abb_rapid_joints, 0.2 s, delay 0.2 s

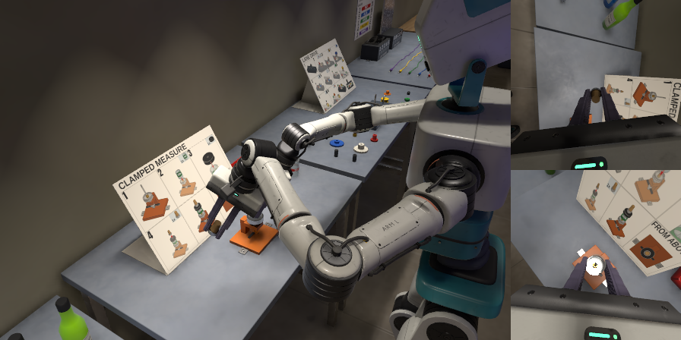R joints 72 0 -75 77 -128 77 37, 547 131 119, 38 28 -88, 60 -80 0, 41. L joints 82 66 -71 110 -112 86 140, 537 356 213, 46 10 -88, 88 11 47, 24. Torso joints 390. Base. Camera 64 990 871, 41 -74 -53, -88 -47 -3
T_ROB_R: MoveAbsJ [72.2,-0.2,-75.4,77.1,-127.6,77.0,36.9], vmax, fine, tool0;
T_ROB_R: g_MoveTo 40.8;
T_ROB_L: MoveAbsJ [81.7,66.0,-71.1,110.0,-112.4,85.7,139.8], vmax, fine, tool0;
T_ROB_L: g_MoveTo 24.2;
Set_torso [390.2];
Set_base [0.0,0.0,0.0];

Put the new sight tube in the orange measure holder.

T_ROB_R: MoveAbsJ [72.1,-0.3,-75.5,76.9,-127.6,76.9,36.9], vmax, fine, tool0;
T_ROB_R: g_MoveTo 61.8;
T_ROB_L: g_MoveTo 0.2;
Set_base [-0.3,0.0,0.0];
